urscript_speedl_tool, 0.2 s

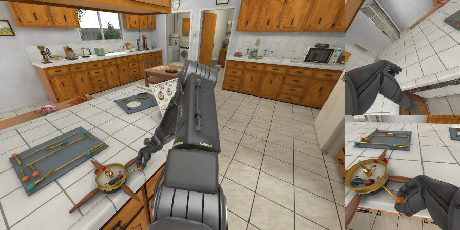R -145 540 460, -24 79 -56, -64 31 70, 14, tips 12 24 104, 20 50 105, 5 52 105, -8 33 50, -17 32 46. L -453 228 -193, 0 100 0, 98 0 -22, 81, tips 13 10 103, 18 -89 104, 3 -90 105, -11 -90 102, -24 -88 86. Base. Head -77 30. Camera 572, 0 50 87, 100 0 0

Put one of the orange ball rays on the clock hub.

speedl(in_tool([0.003, 0.000, 0.003, 0.00, 0.00, 0.00]), a=5) # right
rq_move(254) # right
set_thumb([-0.008, -0.049, 0.012]) # right
set_index([0.006, 0.020, 0.003]) # right
set_middle([-0.003, 0.023, 0.007]) # right
set_ring([0.000, 0.000, 0.000]) # right
set_little([-0.008, 0.000, 0.000]) # right
speedl(in_tool([0.000, 0.000, 0.000, 0.00, 0.00, 0.00]), a=5) # left
rq_move(0) # left
set_thumb([0.000, 0.000, 0.000]) # left
set_index([0.000, 0.000, 0.000]) # left
set_middle([0.000, 0.000, 0.000]) # left
set_ring([0.000, 0.000, 0.000]) # left
set_little([0.000, 0.000, 0.000]) # left
set_base([0.000, 0.000, 0.00])
set_head([0.00, 0.00])
